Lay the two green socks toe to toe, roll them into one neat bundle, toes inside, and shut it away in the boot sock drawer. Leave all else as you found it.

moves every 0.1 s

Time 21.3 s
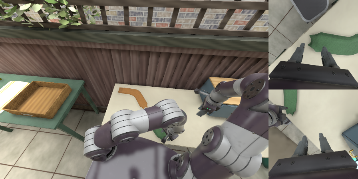C550 R607647320500600500557500582039e577543277 L562703301497600506447493584055e532584288

hold
R498499498
L498499499
hold
hold
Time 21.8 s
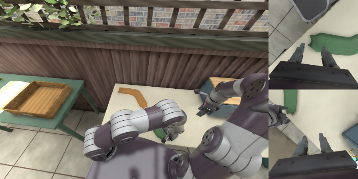C550 R607647320500600500557500582039e577543277 L562703300497600506447493584055e532584288

hold
L499522502500502500500
L499543504500504501500
L498540502
L499527500
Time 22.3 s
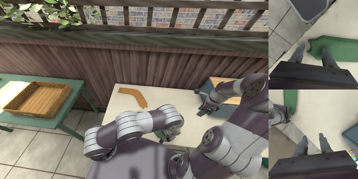C550 R607647320500600500557500582039e576543277 L561718301495600506450493586055e535596289

R498499499 L499512500
L498505500
hold
hold
L496504502502500501495
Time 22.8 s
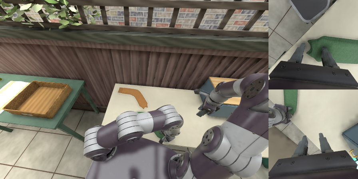C550 R607647320500600500557500582039e577543278 L562718302496600505450494586055e536598290

L495503505503500501478
L494503507
L493504509503500502460
L492504510
L492505510504500502460
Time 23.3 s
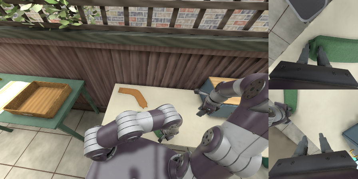C550 R607647320500600500557500582039e577543278 L560718305495600508450491586028e535598292

L496503507503500502490
L498503502501500501491
L498502500501500500491
L498502500501500500495
hold
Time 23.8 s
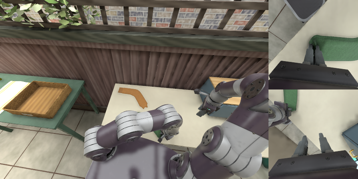C550 R607647320500600500557500582039e577543277 L559718306494599511450487586009e535598291

L498501499499500500500
L498497500494500500500
L498492501488499499500
L498488502484499498500
L498486502482499497500
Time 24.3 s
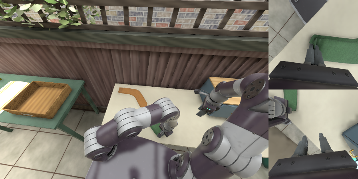C550 R607647320500600500557500582039e577543277 L559714306495600492449505586005e533595297

L497486503482499495500
L497486504484499492490
L497487506485499489500
L494489507485498487500
L493492511486498486500
